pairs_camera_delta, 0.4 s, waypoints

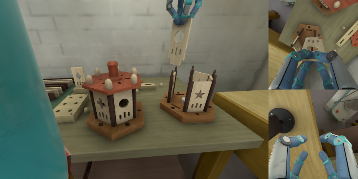R 429 59 -99, 1 91 41, -58 -33 75, 39, tips 0 -26 123, 26 0 123, 0 26 123, -26 0 123. L 134 -195 299, 3 90 43, -99 -2 12, 5, tips 0 9 122, 10 0 122, 0 -9 123, -10 0 123. Base. Head 52 24. Camera 254, -2 -91 -42

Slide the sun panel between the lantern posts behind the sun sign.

R: position x=+0 y=+0 z=+0 grip=-1 thumb thumb_x=+0 thumb_y=+0 thumb_z=+0 index index_x=-1 index_y=+0 index_z=+0 middle middle_x=+0 middle_y=+0 middle_z=+0 ring ring_x=+0 ring_y=+0 ring_z=+0 | L: position x=+35 y=+74 z=+17 rotation rx=+0.2 ry=+6.1 rz=+2.6 grip=-5 thumb thumb_x=+0 thumb_y=-22 thumb_z=-16 index index_x=-30 index_y=+0 index_z=-25 middle middle_x=+0 middle_y=+31 middle_z=-26 ring ring_x=+31 ring_y=+0 ring_z=-25 | base forward=+0 left=+0 turn_left=+0.0
